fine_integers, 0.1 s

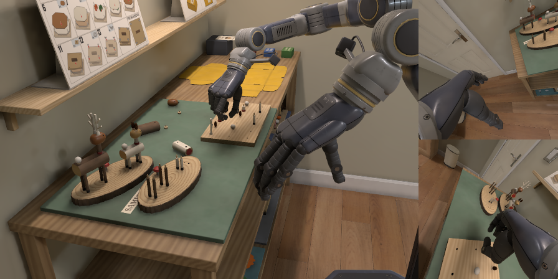R 486 -159 89, 5 6 -100, 60 79 8, 4, tips 17 33 107, 18 61 108, 6 44 74, -10 40 66, -22 39 59. L 374 380 234, 0 0 -100, -99 -17 0, 96, tips 15 12 123, 21 -106 124, 4 -106 125, -13 -107 122, -28 -104 102. Base. Camera 475 897 565, 5 -89 -45, -100 -4 -3
48563,-15932,8910,9906,29503,1208,439,1747,3296,10670,1797,6103,10762,631,4368,7403,-981,3983,6614,-2170,3886,5917,37376,37980,23356,23970,-20242,19,9600,1508,1204,12307,2108,-10568,12423,401,-10621,12529,-1252,-10688,12155,-2813,-10439,10221,0,0,0

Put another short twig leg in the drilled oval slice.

45532,-20033,8868,11173,29049,1150,406,1748,3303,10670,1754,6074,10745,625,4332,7386,-985,3975,6617,-2137,3889,5889,37377,37968,23377,23977,-20246,10,9600,1508,1204,12307,2108,-10568,12423,401,-10621,12530,-1252,-10688,12155,-2813,-10438,10221,-6,22,-1
